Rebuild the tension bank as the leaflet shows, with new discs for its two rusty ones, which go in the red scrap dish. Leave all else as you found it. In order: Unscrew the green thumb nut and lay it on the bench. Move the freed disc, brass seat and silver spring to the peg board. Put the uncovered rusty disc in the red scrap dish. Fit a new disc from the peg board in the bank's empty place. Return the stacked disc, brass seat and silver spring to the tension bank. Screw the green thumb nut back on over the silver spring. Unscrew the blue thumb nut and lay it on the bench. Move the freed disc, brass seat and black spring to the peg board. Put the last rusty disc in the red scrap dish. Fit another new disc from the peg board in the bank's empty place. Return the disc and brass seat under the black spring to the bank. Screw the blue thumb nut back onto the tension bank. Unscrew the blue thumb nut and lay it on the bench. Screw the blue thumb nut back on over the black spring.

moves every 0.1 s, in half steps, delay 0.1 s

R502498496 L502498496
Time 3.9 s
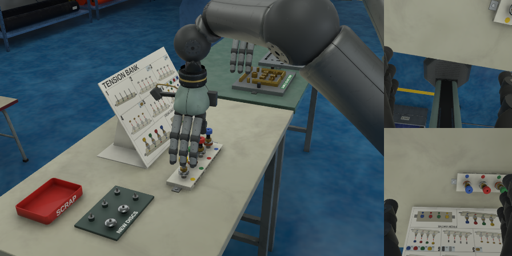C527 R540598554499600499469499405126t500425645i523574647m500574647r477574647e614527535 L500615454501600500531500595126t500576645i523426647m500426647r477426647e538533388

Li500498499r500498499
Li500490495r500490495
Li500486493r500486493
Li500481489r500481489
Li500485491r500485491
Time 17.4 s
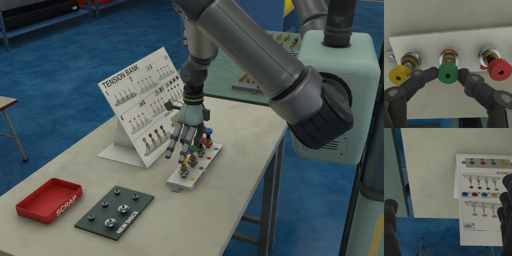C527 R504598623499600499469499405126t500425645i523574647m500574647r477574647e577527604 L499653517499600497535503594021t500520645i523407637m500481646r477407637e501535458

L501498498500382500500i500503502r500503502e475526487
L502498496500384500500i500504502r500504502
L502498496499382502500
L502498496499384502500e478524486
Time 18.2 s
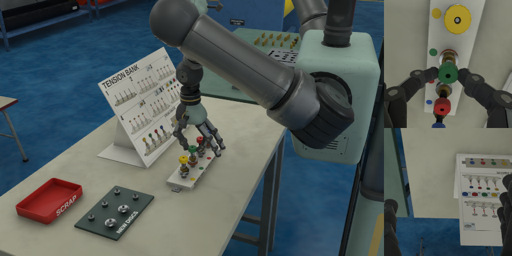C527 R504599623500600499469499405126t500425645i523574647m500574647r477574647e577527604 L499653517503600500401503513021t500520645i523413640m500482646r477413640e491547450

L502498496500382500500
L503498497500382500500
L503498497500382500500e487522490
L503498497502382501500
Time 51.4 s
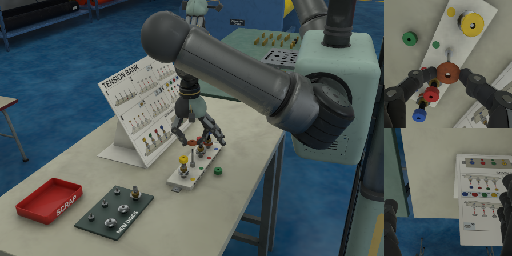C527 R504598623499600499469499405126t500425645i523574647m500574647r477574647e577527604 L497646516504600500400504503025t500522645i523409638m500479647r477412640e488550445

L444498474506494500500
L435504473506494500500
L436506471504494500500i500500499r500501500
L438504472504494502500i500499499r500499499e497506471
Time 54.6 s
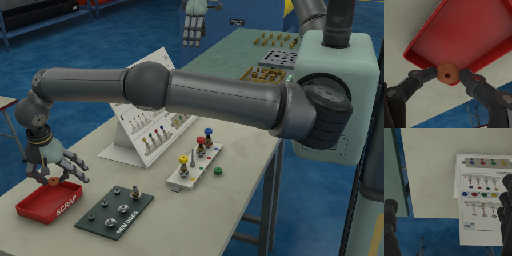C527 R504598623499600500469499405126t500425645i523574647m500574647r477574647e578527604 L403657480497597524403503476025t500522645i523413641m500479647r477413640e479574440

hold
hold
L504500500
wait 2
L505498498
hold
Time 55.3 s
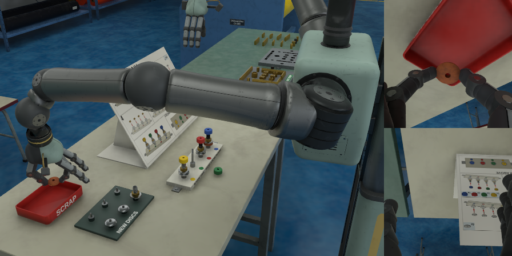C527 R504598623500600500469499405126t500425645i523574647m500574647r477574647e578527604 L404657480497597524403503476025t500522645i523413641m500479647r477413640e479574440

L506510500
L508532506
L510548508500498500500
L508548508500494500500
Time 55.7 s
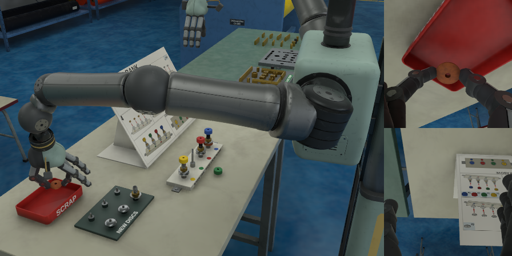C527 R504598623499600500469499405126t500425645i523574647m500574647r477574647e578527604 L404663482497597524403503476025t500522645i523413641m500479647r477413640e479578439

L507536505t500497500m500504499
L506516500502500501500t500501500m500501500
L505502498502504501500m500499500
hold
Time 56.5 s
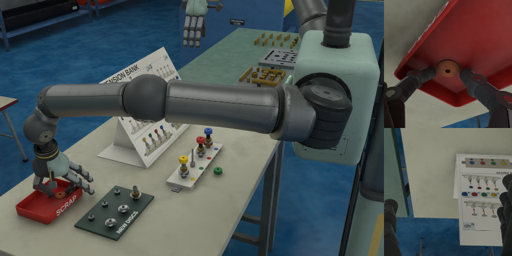C527 R504598623500600500469499405126t500425645i523574647m500574647r477574647e578527604 L405668483497597525403504476029t500524646i523413641m500477647r477413640e478580439

L503496497i500490492r500490493
L503474497t500501499i500491493r500490492
L503442499i500492494r500496496
L509438493498500499500i500494495r500491493
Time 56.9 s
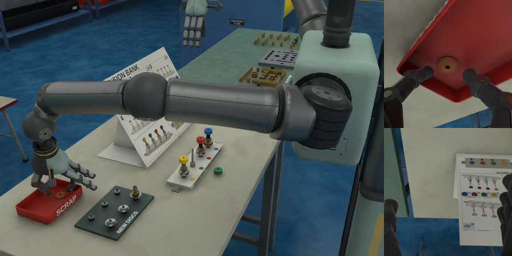C527 R503598623500600500469499405126t500425645i523574647m500574647r477574647e578527604 L405663482497597525403503476036t500528645i523401632m500474647r477405635e479577438

L521458487496502498500
L538478470494506500500r500493494
L560492455490510498500i500499499
L577496439488514497500r500499499
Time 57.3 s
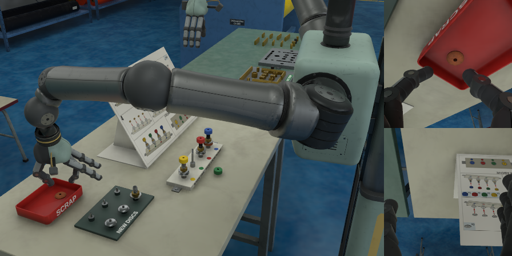C527 R504599623500600499469499405126t500425645i523574647m500574647r477574647e578527604 L413657477499598520402503480036t500528645i523398629m500474647r477397629e481570428

L589496431486516496500
L595496429484518496500e527468425
L597496428484518498500e529472430
L590498434484516498500e530480439
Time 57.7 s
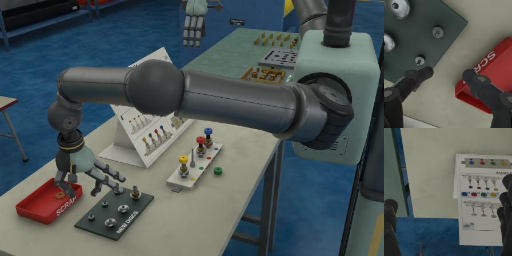C527 R504598623500600500469499405126t500425645i523574647m500574647r477574647e578527604 L430657463502599511400503491036t500528645i523398629m500474647r477398629e485565413

L584498438486516496500e529484447
L565498453490512498500
L544498466492508499500
L526500480
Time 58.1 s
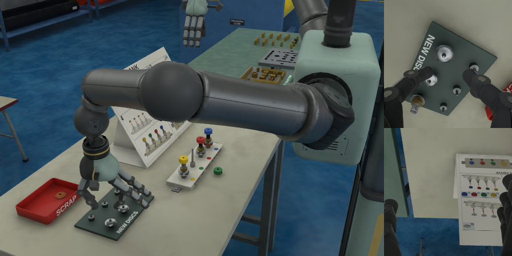C527 R504598623500600500469499405126t500425645i523574647m500574647r477574647e577527604 L447656450503600501400503501036t500528645i523398629m500474647r477398629e493561398

L509498495
hold
hold
L498512504
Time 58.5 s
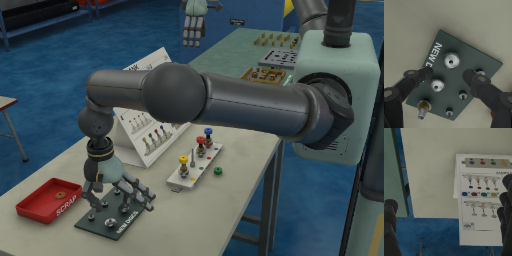C527 R503598623500600500469499405126t500425645i523574647m500574647r477574647e577527604 L448656450503600500400503502036t500528645i523398629m500474647r477398629e493561398

L498526506
L498536504
L499538502
L500534500500498500500
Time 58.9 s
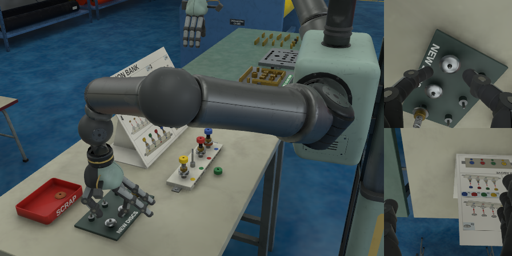C527 R504598623500600500469499405126t500425645i523574647m500574647r477574647e577527604 L447663451504600500400504502036t500528645i523398629m500474647r477398629e491563399

L503526499t500499500m500503499
L503514499t500496500m500506499
L503504499499502502500
Lt500496500m500505500
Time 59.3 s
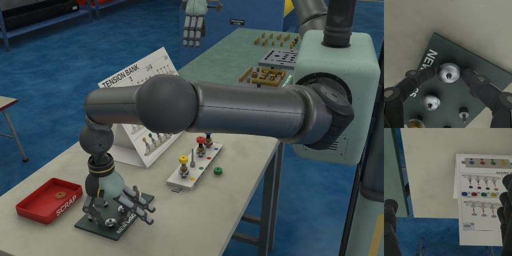C527 R504598623500600500469499405126t500425645i523574647m500574647r477574647e578527604 L447668451504600500400504501030t500525645i523398629m500478646r477398629e490566400

Lt500496500m500504500
Lt500501500m500501500
Lt500497499i500502502m500505498r500502501
Li500505504m500506498r500505504
Lt500495499i500506505m500506498r500506505
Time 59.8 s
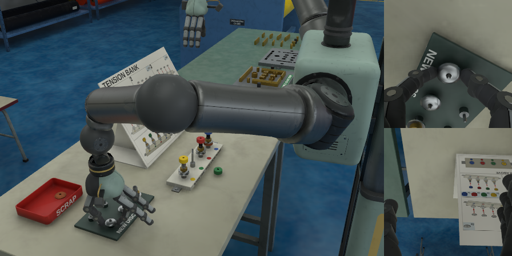C527 R504598623500600500469499405126t500425645i523574647m500574647r477574647e578527604 L447668451503600499400503502027t500525645i523398630m500480646r477398630e490566400

Li500506505r500506505
Li500506505r500506505
Li500507505r500507505
hold
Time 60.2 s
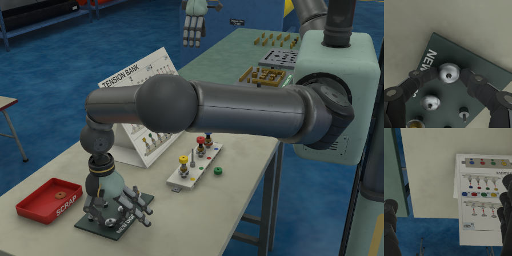C527 R504598623500600500469499405126t500425645i523574647m500574647r477574647e578527604 L447668451503600500400503502026t500524645i523405635m500480646r477405636e490566400

hold
L502480501i500503502r500503502
L502460501
L506442502
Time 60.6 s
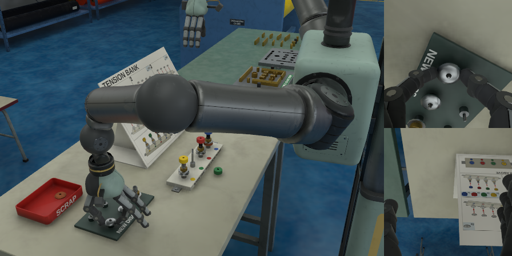C527 R503598623500600500469499405126t500425645i523574647m500574647r477574647e578527604 L447666451503600500400503502026t500524645i523410639m500480646r477411639e490566400

L510434508
L519438523e507466514
L528448536
L537466546
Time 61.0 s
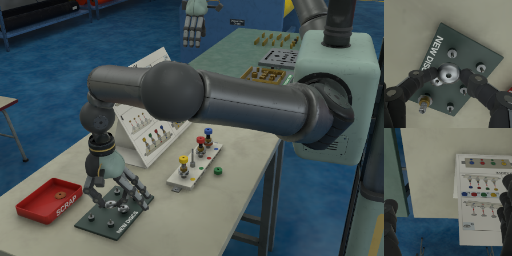C527 R504598623500600500469499405126t500425645i523574647m500574647r477574647e578527604 L450652454503600500400503502026t500524645i523412640m500480646r477412640e493558400

L543480553
L547490554
L547494554
L544494555
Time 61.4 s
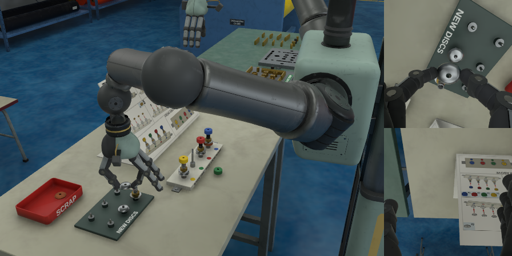C527 R504598623500600500469499405126t500425645i523574647m500574647r477574647e577527604 L459648466503600499400503502026t500524645i523412640m500480646r477412640e492556405

L544494555e490490535
L544494555e491488537
L546494556e490490539
L546494556503502499500e490494539
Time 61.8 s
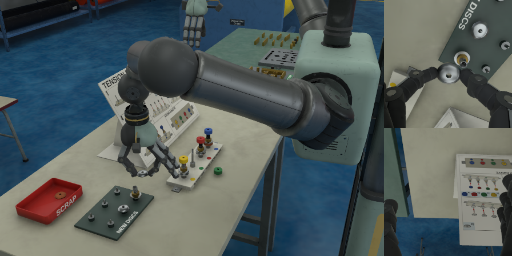C527 R504598623500600500469499405126t500425645i523574647m500574647r477574647e577527604 L468647478503600499400503502026t500524645i523412640m500480646r477412640e490554413

L547496554e491494542
L545496553
L545494553
L544494555
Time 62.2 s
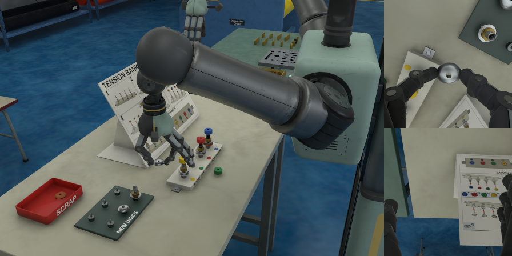C527 R504598623500600500469499405126t500425645i523574647m500574647r477574647e578527604 L477647489503600500400503502026t500524645i523412640m500480646r477412640e488552420

L546494556
L547494554
L545494553
L545494553e502492557
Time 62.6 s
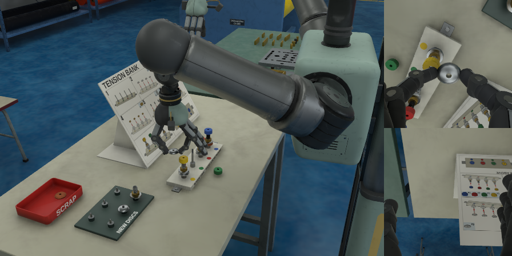C527 R504598623500600500469499405126t500425645i523574647m500574647r477574647e578527604 L487646502503600500400503502026t500524645i523412640m500480646r477412640e487551431

L544496551
L542502550
L535512541
L520526524
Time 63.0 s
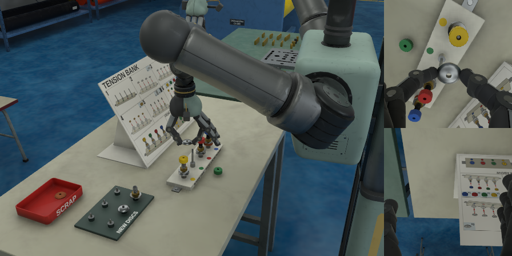C527 R504598623499600500469499405126t500425645i523574647m500574647r477574647e578527604 L497646515503600499400503502026t500524645i523412640m500480646r477412640e488551446

L510536508
L503526499
hold
hold
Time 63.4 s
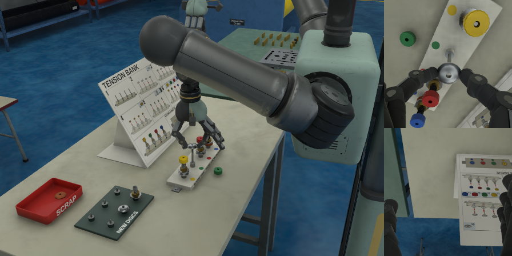C527 R503599623500600499469499405126t500425645i523574647m500574647r477574647e577527604 L499652517504600499400504502026t500524645i523412640m500480646r477412640e486554449

hold
hold
hold
L500500496
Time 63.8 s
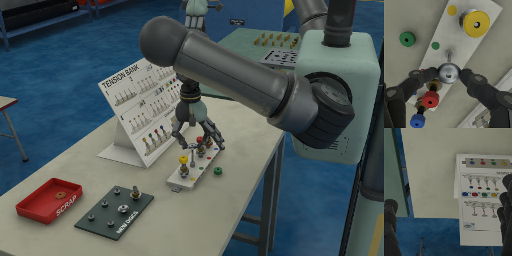C527 R504598623499600499469499405126t500425645i523574647m500574647r477574647e578527604 L499652517503600500400503502026t500524645i523412640m500480646r477412640e486554449

hold
hold
hold
L502500496
L502500494
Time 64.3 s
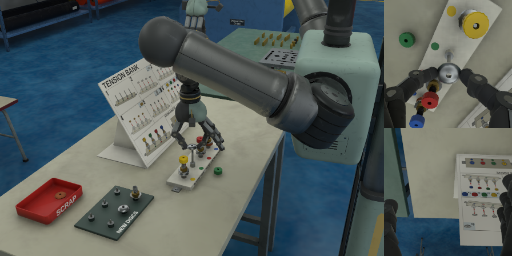C527 R504598623500600499469499405126t500425645i523574647m500574647r477574647e578527604 L499652517503600500400503502026t500524645i523412640m500480646r477412640e486554448

L502502494
hold
L503504497
L503506499
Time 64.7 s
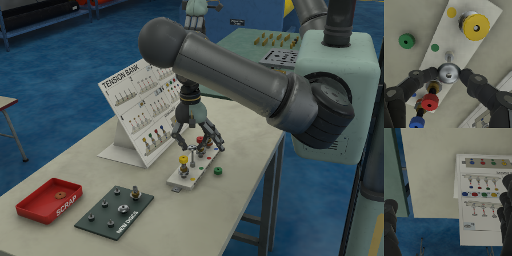C527 R504598623500600499469499405126t500425645i523574647m500574647r477574647e578527604 L499653516503600500400503502026t500524645i523412640m500480646r477412640e486555448

L501506498
hold
L502498496
hold
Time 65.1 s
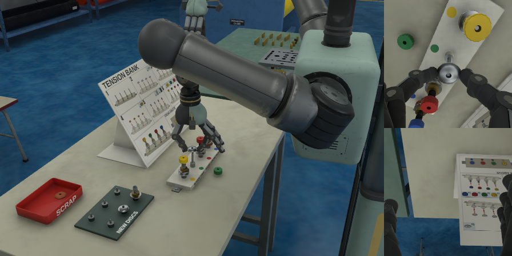C527 R504599623500600499469499405126t500425645i523574647m500574647r477574647e578527604 L499654516503600500400503502026t500524645i523412640m500480646r477412640e486555448

hold
hold
L501514498
L502530496
L502542496
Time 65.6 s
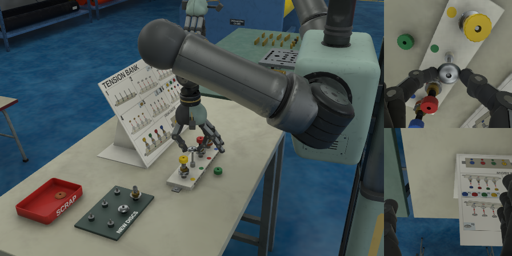C527 R504598623499600499469499405126t500425645i523574647m500574647r477574647e578527604 L499655516503600500400503502026t500524645i523412640m500480646r477412640e485556449

L501544498e493522512
L503536499500498500500
L503520497500496500500t500497499i500501500m500504499
L502510496502500501500t500499500i500501500m500501500
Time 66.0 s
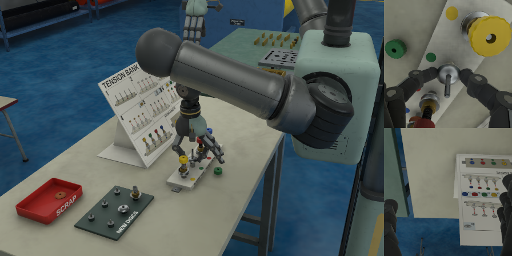C527 R504599623500600499469499405126t500425645i523574647m500574647r477574647e578527604 L499664517504600499400504501026t500524645i523412640m500480646r477412640e484562451

Lt500501500i500499500m500499500
L502498496500502500500i500499500
Lt500501500
Lt500501500m500499500
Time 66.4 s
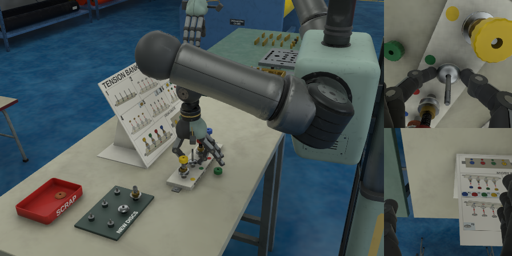C527 R504598623499600499469499405126t500425645i523574647m500574647r477574647e578527604 L499665516504600500400504502028t500525645i523411640m500479646r477412640e484562451

Lt500503500m500497500
Lt500503500
Li500495496m500497500r500495497
L501488498i500491493m500497500r500490493
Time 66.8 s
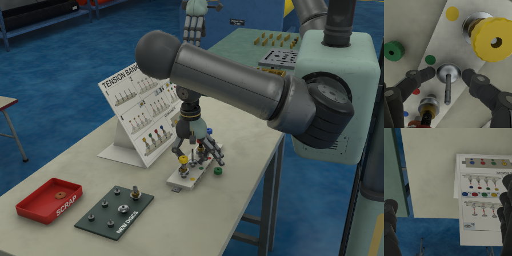C527 R504598623499600499469499405126t500425645i523574647m500574647r477574647e578527604 L499665516504600500400504502034t500527645i523412640m500476646r477411640e484562451

L501468498i500489492r500490493
L503446499i500490493r500492494
L503422499i500494495r500494495
L497420492i500497497
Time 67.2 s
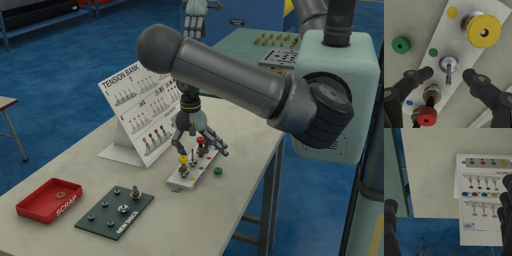C527 R504599623500600499469499405126t500425645i523574647m500574647r477574647e578527604 L499654516504600500400504502036t500528645i523399631m500474647r477400632e486556448

L485436483i500498498
L465462464500502500500e510476461
L439488438500506500500r500499499
L422504418500508500500i500496496
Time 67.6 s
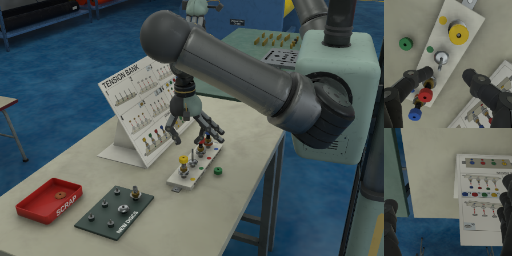C527 R504599623499600499469499405126t500425645i523574647m500574647r477574647e577527604 L491645509503600500400503504036t500528645i523400632m500474647r477398630e488550438

L407508405500508500500
L403508399500508500500
L408508403497508501500i500497498e507508436
L419512414497506501500e507506453
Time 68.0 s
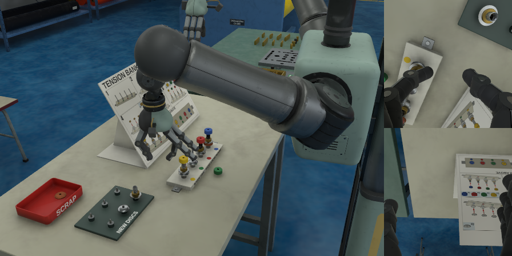C527 R504598623500600500469499405126t500425645i523574647m500574647r477574647e577527604 L473647491504600500401504510036t500528645i523400632m500474647r477399630e487553424

L436520435499506502500r500498498e502512468
L455530453
L478540474
L491536490
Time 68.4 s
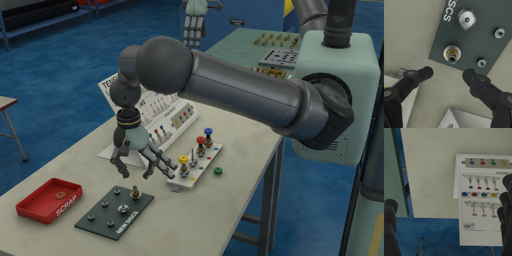C527 R504598623499600500469499405126t500425645i523574647m500574647r477574647e578527604 L460653478504600500401504513036t500528645i523398629m500474647r477399631e488555415

L499518497
hold
hold
hold
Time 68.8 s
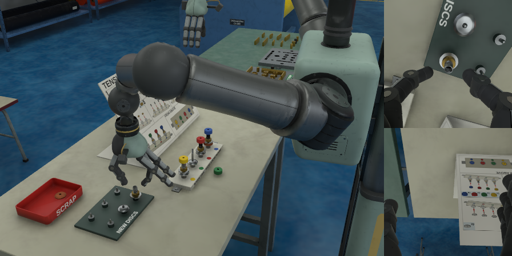C527 R504598623500600500469499405126t500425645i523574647m500574647r477574647e578527604 L460656477503600499401503513036t500528645i523398629m500474647r477399631e487558415

hold
hold
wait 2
L503512503
L504526506
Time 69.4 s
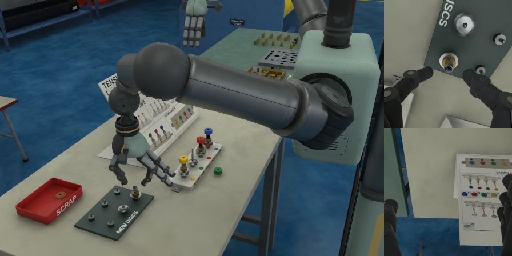C527 R504598623499600500469499405126t500425645i523574647m500574647r477574647e577527604 L460657478503600499401503513036t500528645i523398629m500474647r477399631e487559416

L503534503
L503536499
L503534499500498500500
L503528499t500498500m500502500r500498498
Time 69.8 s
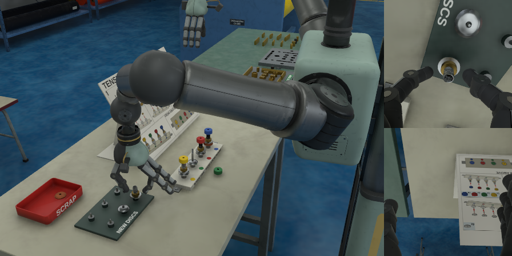C527 R504598623500600500469499405126t500425645i523574647m500574647r477574647e577527604 L460665478504600499401504513036t500528645i523398629m500474647r477399631e485563417

L503514499t500495500m500505500
L501502498502502501500t500495500
Lt500495500m500505500r500498498
Lt500495500m500505500
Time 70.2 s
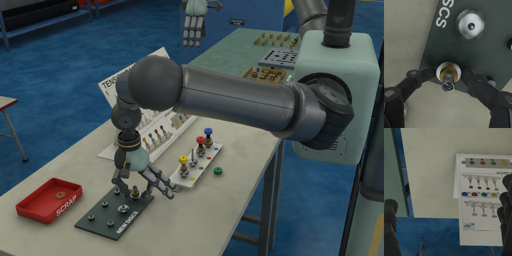C527 R504598623500600500469499405126t500425645i523574647m500574647r477574647e578527604 L460667478503600500401503513028t500524645i523398629m500478647r477400631e484564417

Lt500500499m500505500
Lt500497499i500501501m500504499r500498498
L503496499t500495498i500506505m500506497r500501501
L503484499m500506498r500503502
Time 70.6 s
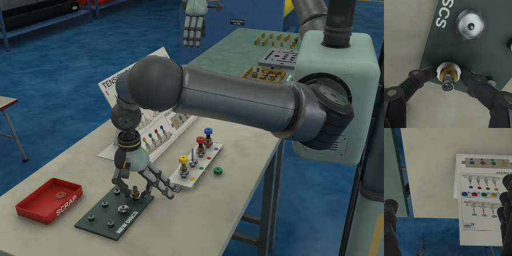C527 R504598623500600500469499405126t500425645i523574647m500574647r477574647e578527604 L460667478503600500401503513026t500524645i523398630m500480647r477400632e484564417

L503470499t500494499i500506505m500506498r500504503
L503450499i500506505e509470504
L503436499i500507505r500506504
L507430505i500504503r500506504
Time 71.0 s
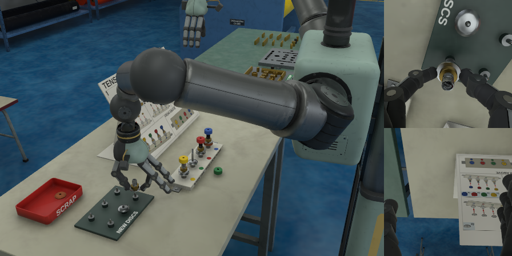C527 R504598623500600500469499405126t500425645i523574647m500574647r477574647e578527604 L460657478503600500401503513025t500523645i523407637m500479646r477405636e487558416

L515436511m500507498r500506504
L527446524i500501501r500505503
L537462535498498499500
L545480543498496499500i500499499
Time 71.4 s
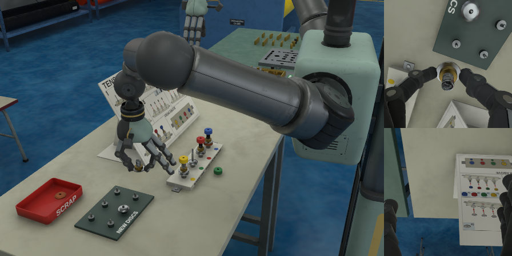C527 R504598623500600500469499405126t500425645i523574647m500574647r477574647e578527604 L464647482503600500401503513025t500523645i523409638m500479646r477412640e489554416

L550492547500494500500
L551500545e496494535
L549500544500496500500
L550500547500496500500
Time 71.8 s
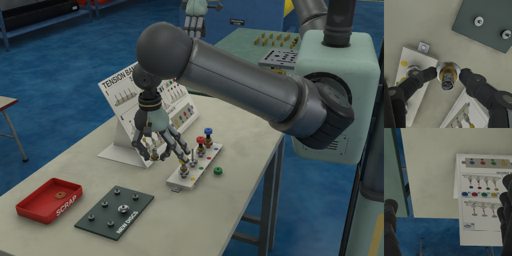C527 R504599623500600500469499405126t500425645i523574647m500574647r477574647e578527604 L474645492503600499401503510025t500523645i523411640m500479646r477413640e488551423

L550502547501496498500
L550502547503496499500
L551502545502496501500
L553502546500496500500
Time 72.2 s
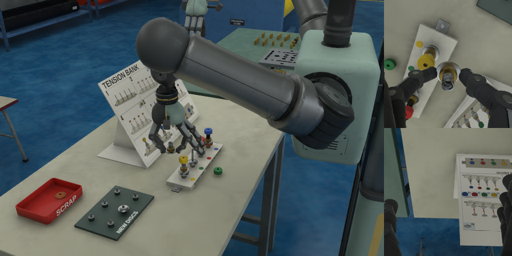C527 R504598623500600500469499405126t500425645i523574647m500574647r477574647e578527604 L485646503503600500400503506025t500523645i523412640m500479646r477413640e487551432

L553500546501496498500e503498551
L549502544501496498500
L545508543502496501500
L532520528
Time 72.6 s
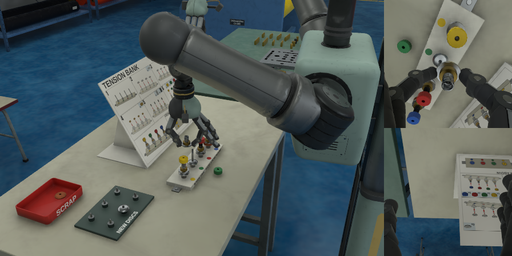C527 R504598623499600499469499405126t500425645i523574647m500574647r477574647e577527604 L497647515503600500400503503025t500523645i523412640m500479646r477413640e487552445

L520526515
L507518503
R502498496
hold
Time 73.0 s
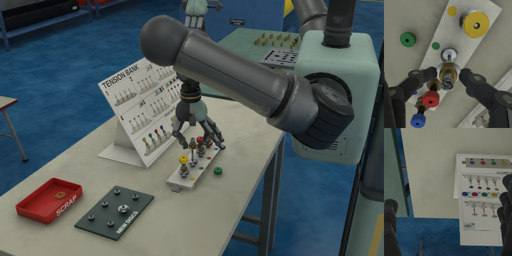C527 R504599623500600499469499405126t500425645i523574647m500574647r477574647e577527604 L499651517503600500400503502025t500523645i523412640m500479646r477413640e487554448

hold
hold
hold
L500500500
L502502501
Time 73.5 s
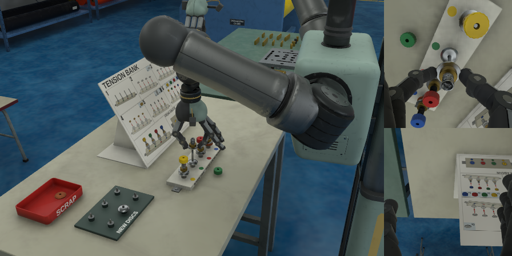C527 R504599623499600499469499405126t500425645i523574647m500574647r477574647e577527604 L499651517503600500400503502025t500523645i523412640m500479646r477413640e487554448

L502502501
L501502498
L501504498
L502506496
